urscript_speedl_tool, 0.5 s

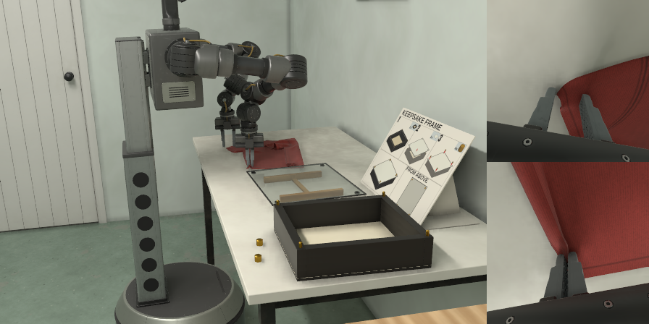R 6 625 2001, 0 100 0, 100 0 -3, 4. L -87 617 2285, 2 100 0, 100 -2 -2, 35. Base. Camera 639, -1 29 96, 100 4 0

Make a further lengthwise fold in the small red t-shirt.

speedl(in_tool([0.000, 0.000, 0.000, 0.00, 0.00, 0.00]), a=5) # right
rq_move(249) # right
speedl(in_tool([-0.002, -0.009, 0.006, -0.04, 0.01, 0.00]), a=5) # left
rq_move(174) # left
set_base([0.000, 0.000, 0.000])
